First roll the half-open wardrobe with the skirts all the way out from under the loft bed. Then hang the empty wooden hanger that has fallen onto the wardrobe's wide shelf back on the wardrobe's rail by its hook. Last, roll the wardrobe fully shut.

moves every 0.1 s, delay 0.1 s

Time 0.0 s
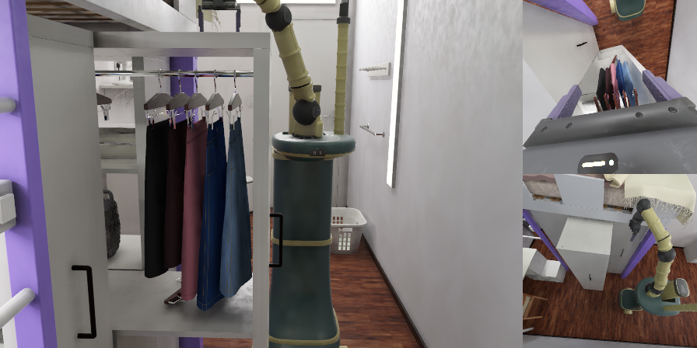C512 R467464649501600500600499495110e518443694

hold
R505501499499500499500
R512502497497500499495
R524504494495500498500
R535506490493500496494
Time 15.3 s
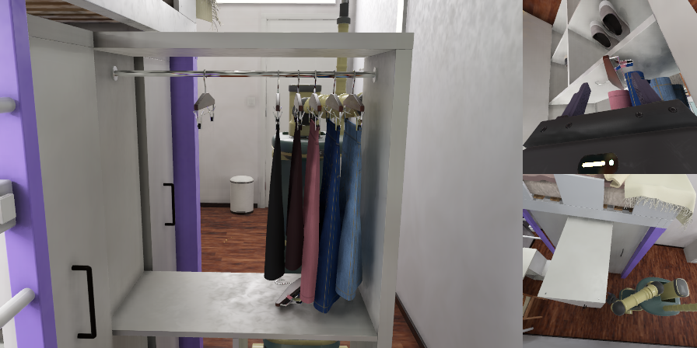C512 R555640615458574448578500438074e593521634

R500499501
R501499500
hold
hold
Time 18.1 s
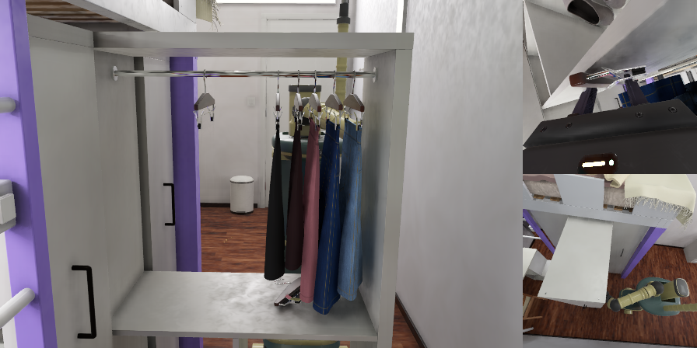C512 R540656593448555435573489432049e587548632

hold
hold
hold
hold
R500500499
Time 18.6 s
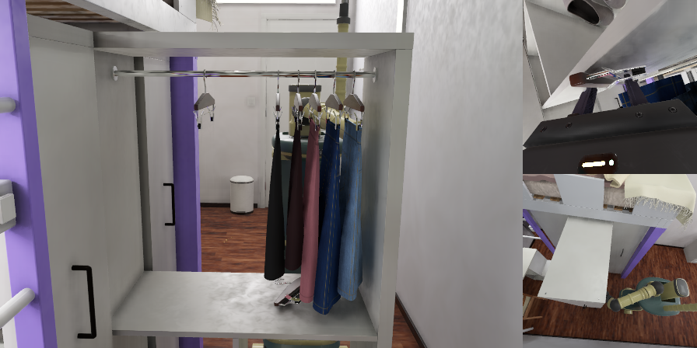C512 R540656593448555435573489432049e587548632

hold
hold
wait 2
R496496505
R491491510500499500500
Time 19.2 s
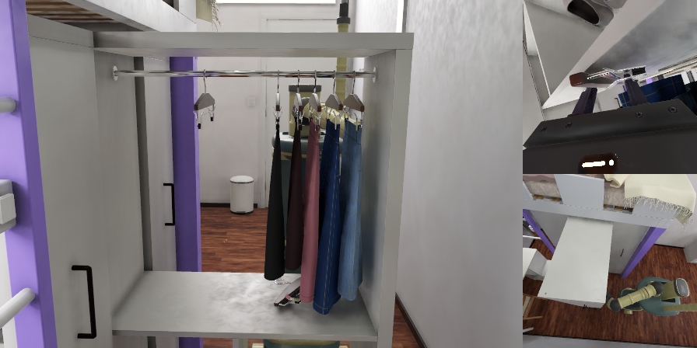C512 R540656593448555435573489432049e587548632

R479488510500496500500
R467489509500493501500
R455491509500492501500
R450492508500491501500
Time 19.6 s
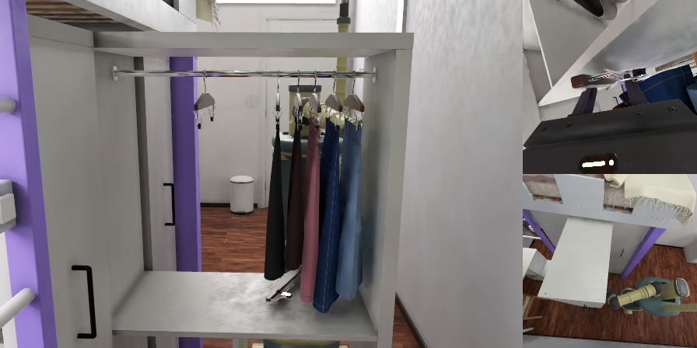C512 R530651598452555432578490438049e582545629

R448491507500490502500
R447490507501490504500
R446488506501490506500
R447485504501491509500e473508497
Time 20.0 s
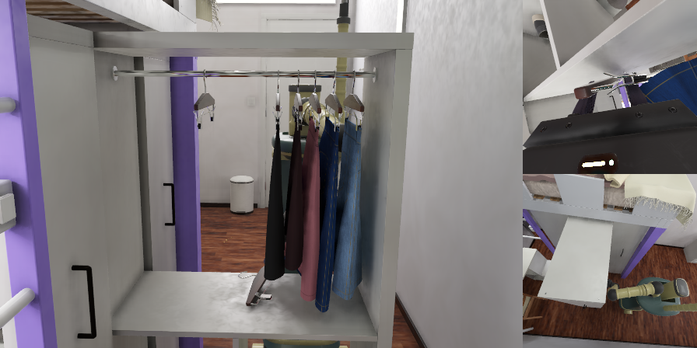C512 R507647601461555426586494450049e566548626

R450482502502492513500e482508499
R453479499503493516500e488507500
R457480497503495518500
R461479496502495519500
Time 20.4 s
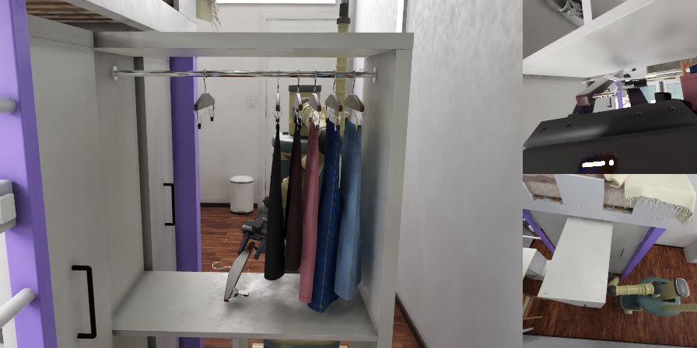C512 R486639601459550424591514461049e557551625

R464479496502496519500
R465479496502496518500
R465479496502496518500
R465478496502495519500e495515504
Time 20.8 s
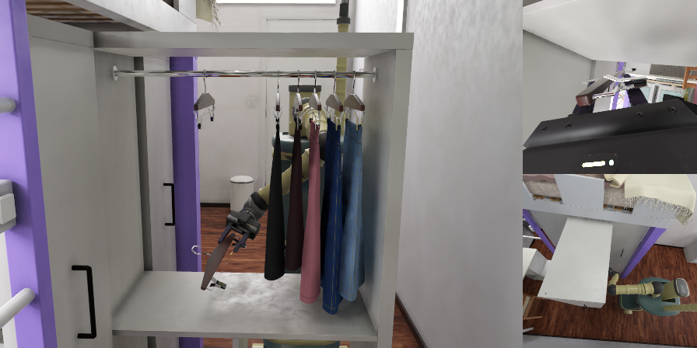C512 R470630600452541423586540468049e554555626

R467476495502495519500
R469473493502496519500
R469471491502497519500
R469468490501496519500
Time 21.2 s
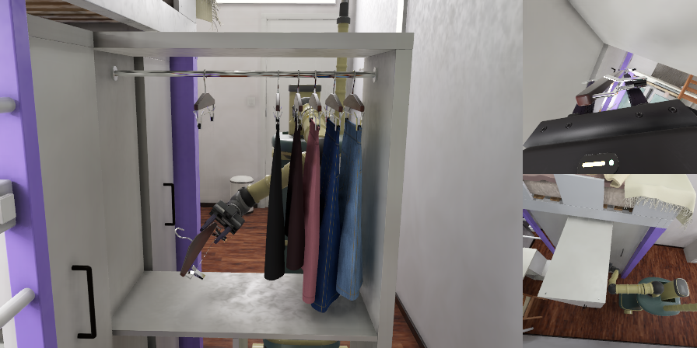C512 R456619597447531421573564476049e551560627

R470465489501496518500
R471462488500497519500e490506502
R474459486500497519500e491506502
R475457485500497519500
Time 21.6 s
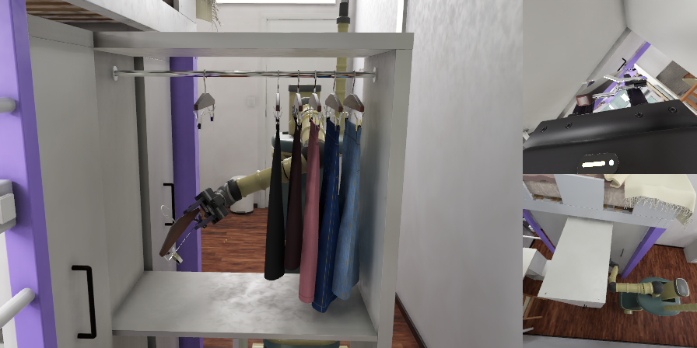C512 R443604592444517419554582481049e547562628

R475453483500497519500
R477452482499497519500
R479450482499498518500
R480449483499498517500e484495500
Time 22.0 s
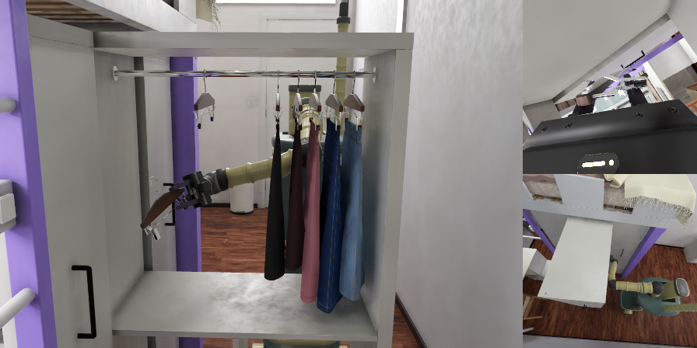C512 R434586586445504417532593483049e541562628

R482447485499498516500
R485448487499498513500
R488444491499498511500
R492444490499498509500
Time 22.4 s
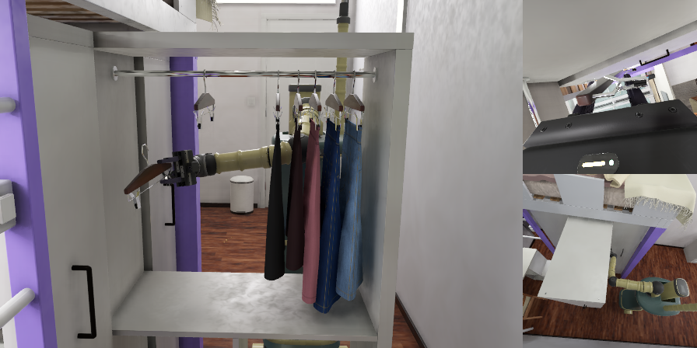C512 R426561579448491415509598484049e534557627

R495445489499499506500e494477496
R498445491499499504500
R501450495
R501457497
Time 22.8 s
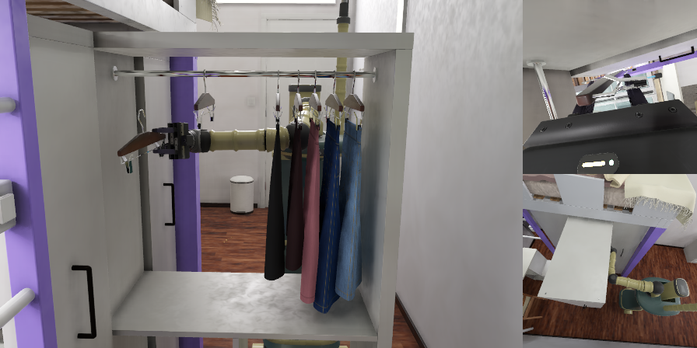C512 R424537575451486414501599483049e531546626

R501469498
R500479500
R499489501
hold
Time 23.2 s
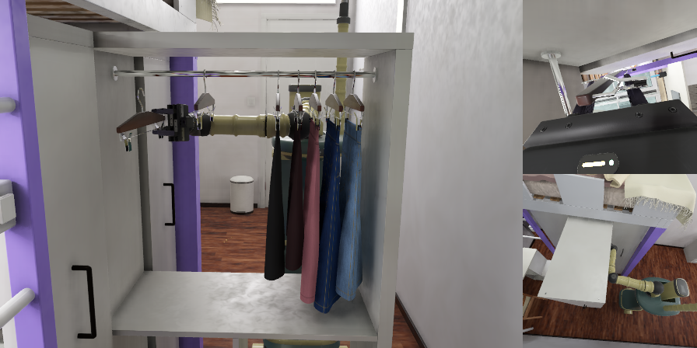C512 R424525575450486414501599483049e532537625

hold
hold
R501493501500499501500
R501484501500498501500
R501475501500496502500e492488501
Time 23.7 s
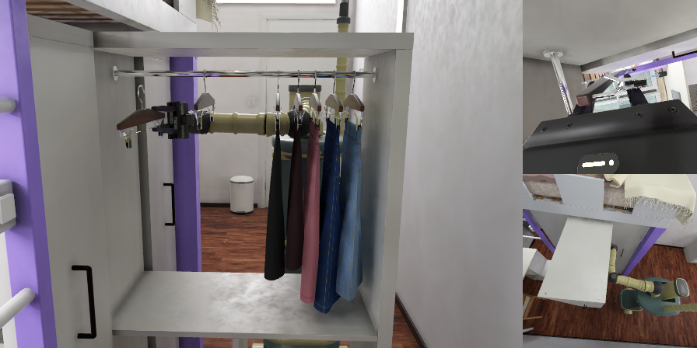C512 R425523575451486414500599483049e531536625

R501469502500495502500
R501468503499495502500
R502470505499495502500e491487502
R502480511
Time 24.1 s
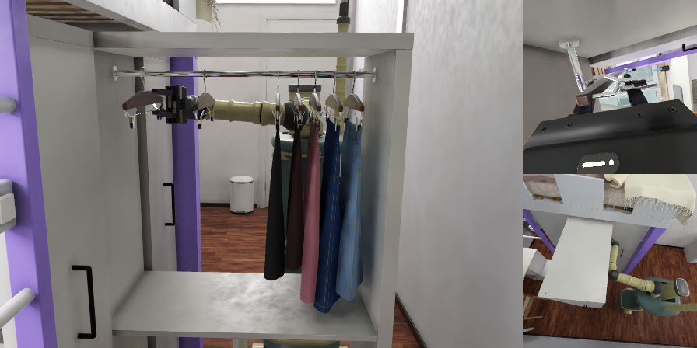C512 R425511576458484411499599483049e528529625

R500491516
R500500517499499500500
R501503515
R500507513
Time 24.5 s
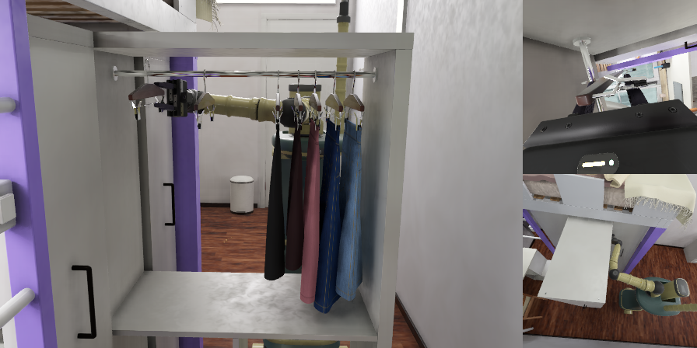C512 R426508582460484410499599483049e526527626

R501509510
R500510507
R500510504
R500509503
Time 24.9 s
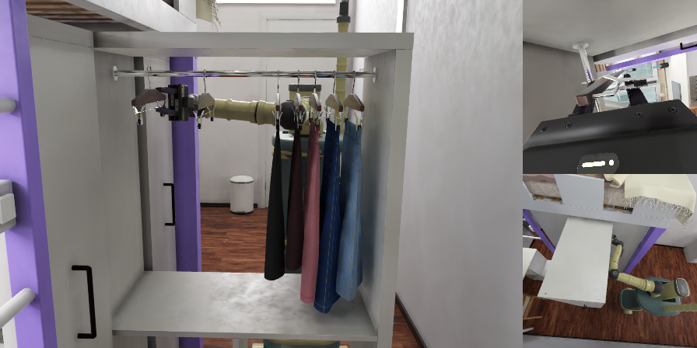C512 R426512586460484410498599483049e526529626

R500508502
hold
hold
hold
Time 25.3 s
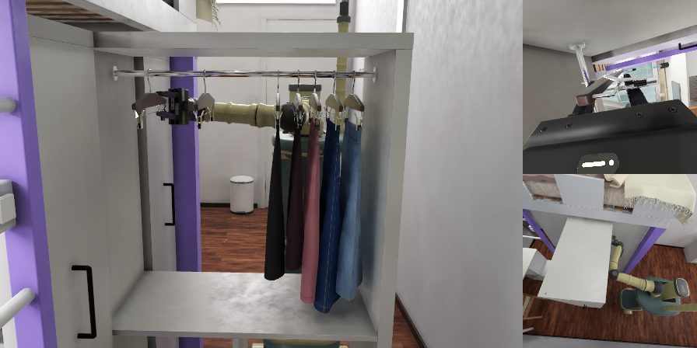C512 R426514586460483410498598482049e526530626

R500499501500500500500
hold
hold
hold
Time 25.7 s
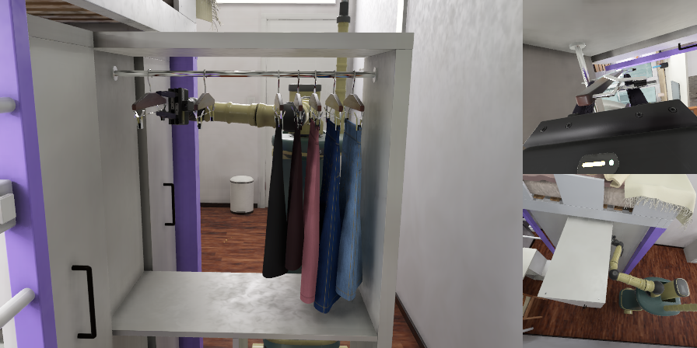C512 R426514586461483410498598483049e526530626

hold
hold
hold
hold
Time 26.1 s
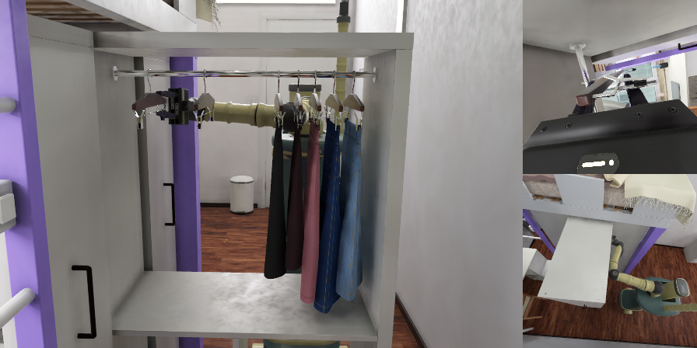C512 R426514586461483410498598483049e526530626

R500500500500500500531
hold
hold
hold
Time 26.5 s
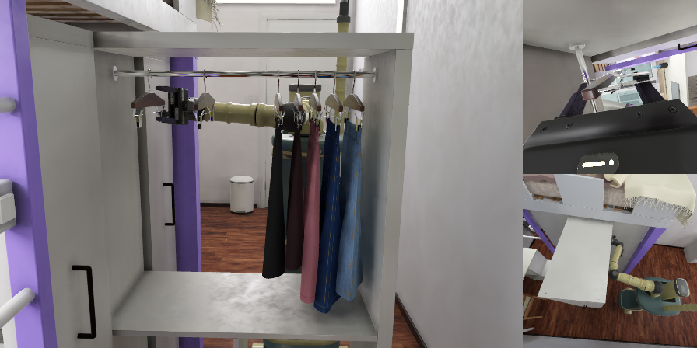C512 R426514586460484410498599483080e526530626

R501499503
R503502510
R506505518501501500500
R510506527
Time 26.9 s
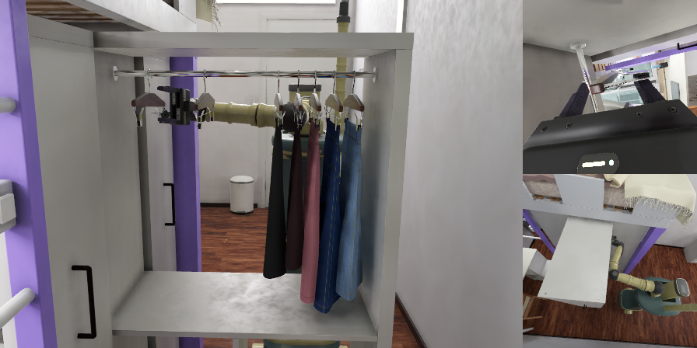C512 R427515588460484410498599483080e526530626

R514507534500500499500
R518513537500500498500e506508499
R522520534501500496497e508513499
R526532524503500493500
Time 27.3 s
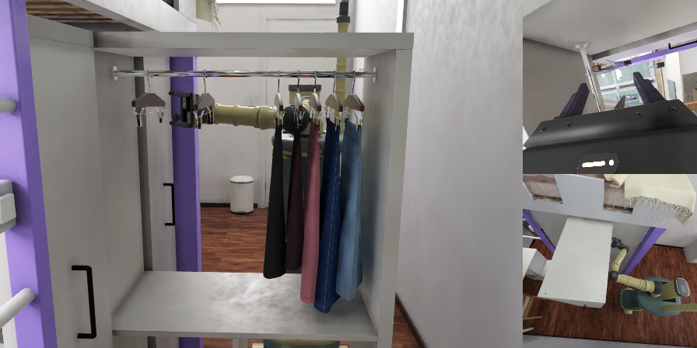C512 R434520603459485410500599484080e529532625

R528541515504500491500
R530547509505500490500
R530549506505500489496
R529549505505500488500e525517500
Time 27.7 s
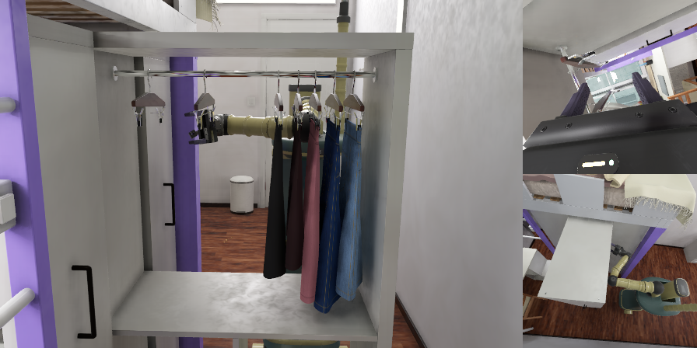C512 R446538609457496410513599489073e538538624

R529549506506500488500e526520501
R529549506506500489500
R530549506505501489495
R530549506505501488500
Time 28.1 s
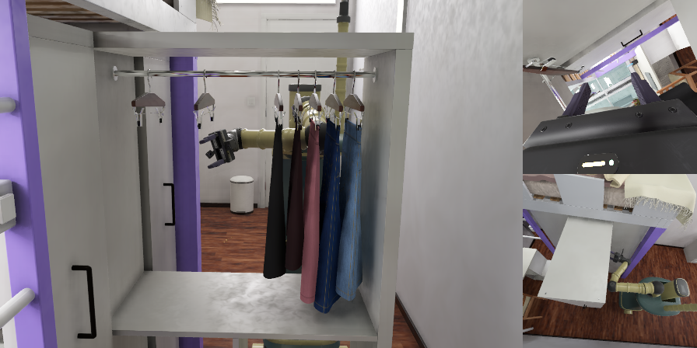C512 R457556610457508410528596496073e549546624

R530548506505500488500
R530548506505500489500e525515505
R531547506505501489495e527514506
R535545506504502488500e529509507
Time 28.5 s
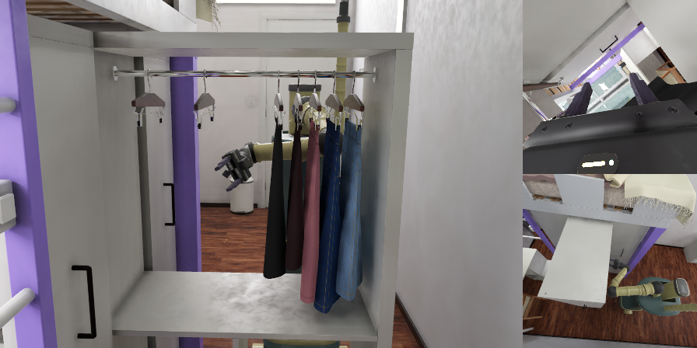C512 R471580613459523412546589502063e559552626

R537541506503503487500e530503507
R540537507502503487500
R543534506501504488495
R547529505499505487500
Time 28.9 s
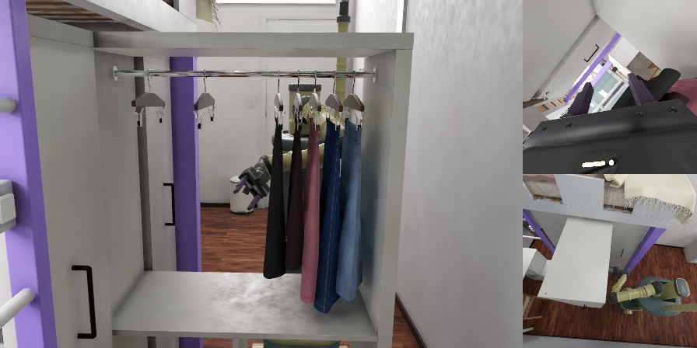C512 R488598615461533414562578502058e572554628

R549524505498506487497
R551519505497506487500e537482511
R552515505497507488497e539479514
R553510505496508488500
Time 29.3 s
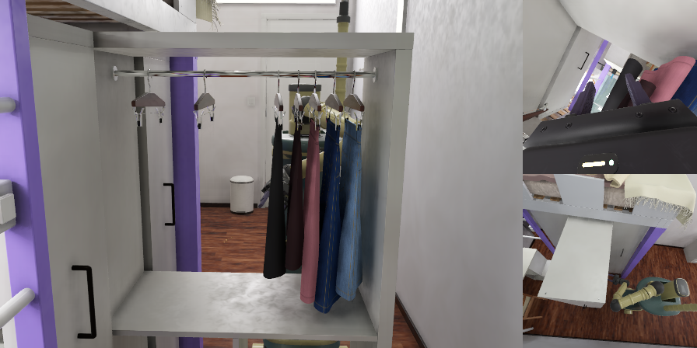C512 R509608617460537416576565493052e588548632

R554506504494509488500
R554502504493510489500
R554499505493510489495
R555499503493510489500
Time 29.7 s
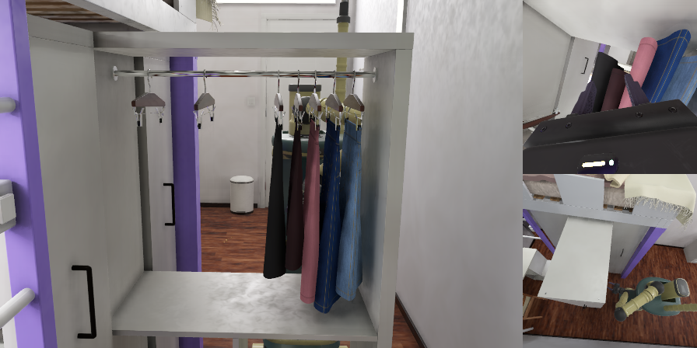C512 R532610619455536418583550476047e603535639

R554499502493510490497
R554498503493510490500
R554498504493510489497
R554498504493510489500
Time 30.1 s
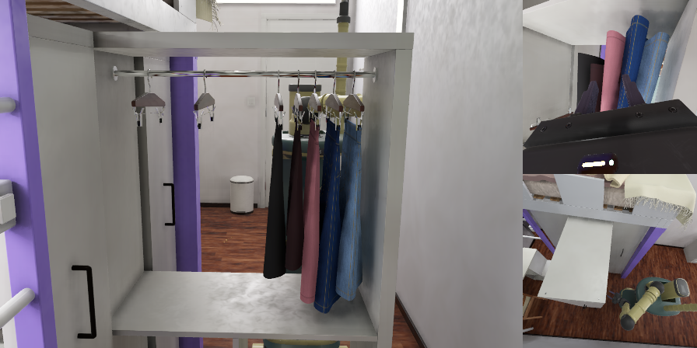C512 R555610620449535421585532459041e615522649

R554498503493510489500
R552497500493510489500
R551497494493511490496
R548496483495511490500
